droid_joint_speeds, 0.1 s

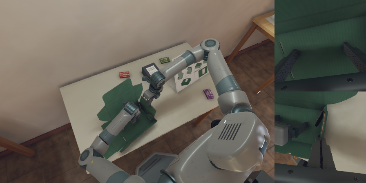R joints 89 40 -105 124 82 -69 83, 481 -128 156, 0 15 -99, 4 -99 -15, 2. L joints 49 19 -75 106 50 -99 78, 491 23 15, 4 0 -100, -2 -100 0, 122. Torso joints 770. Base. Camera 159 279 1149, 38 -35 -85, -62 -78 4

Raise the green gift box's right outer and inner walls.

[0.08, 0.25, -0.17, 0.04, -0.03, -0.05, -0.22, 0.81, 0.00, 0.01, 0.00, 0.02, 0.00, -0.01, 0.01, 0.05, 0.005, 0.000, 0.000, 0.00]
